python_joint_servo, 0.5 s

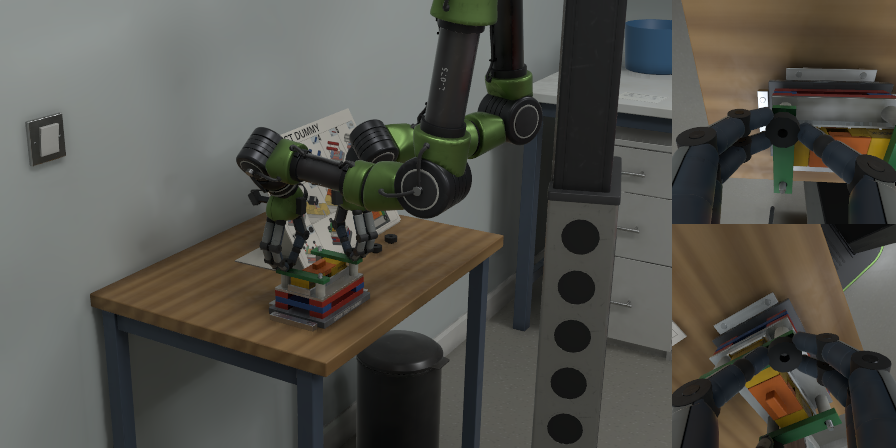R joints -50 -14 110 -38 -94 -93, 316 -39 110, -3 3 -100, -76 65 4, 19, tips 0 -20 144, 12 16 145, -12 17 146. L joints -17 1 95 38 -98 89, 428 51 111, 2 4 -100, -38 -93 -4, 19, tips 0 19 144, 12 -17 146, -12 -16 145. Torso joints 822. Base. Camera -142 1820 848, 24 -91 -34, -97 -26 0
right.servo_j([-0.868, -0.247, 1.913, -0.659, -1.641, -1.625])
right.gripper.move(0.019)
right.move_thumb(0.000, -0.020, 0.144)
right.move_index(0.012, 0.016, 0.145)
right.move_middle(-0.012, 0.017, 0.146)
left.servo_j([-0.298, 0.009, 1.665, 0.659, -1.703, 1.561])
left.gripper.move(0.019)
left.move_thumb(0.000, 0.019, 0.144)
left.move_index(0.012, -0.017, 0.146)
left.move_middle(-0.012, -0.016, 0.145)
torso.move(0.822)
base.move(0.000, 0.000, 0.000)

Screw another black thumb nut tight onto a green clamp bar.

right.servo_j([-0.866, -0.269, 1.934, -0.649, -1.544, -1.762])
right.gripper.move(0.025)
right.move_thumb(0.000, -0.023, 0.144)
right.move_index(0.012, 0.019, 0.145)
right.move_middle(-0.012, 0.020, 0.146)
left.servo_j([-0.294, -0.016, 1.693, 0.663, -1.610, 1.692])
left.gripper.move(0.024)
left.move_thumb(0.000, 0.023, 0.144)
left.move_index(0.012, -0.021, 0.146)
left.move_middle(-0.012, -0.019, 0.146)
